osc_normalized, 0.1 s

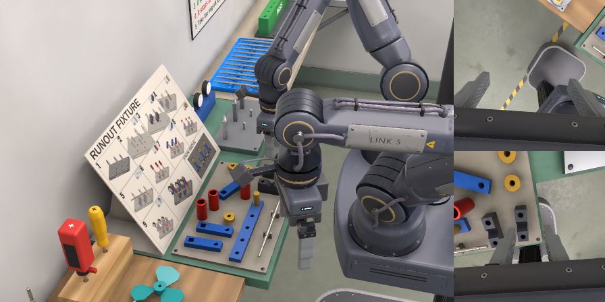R 359 -97 895, -1 0 -100, -13 -99 0, 38. L 209 415 1110, 0 0 -100, 42 -91 0, 110. Base. Camera 102 1078 1775, 25 -76 -59, -96 -28 -4

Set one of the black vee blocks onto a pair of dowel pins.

[-0.007, 0.021, -0.032, 0.000, 0.000, 0.000, 0.30, 0.000, 0.000, 0.000, 0.000, 0.000, 0.000, -1.00, 0.000, 0.000, 0.000]
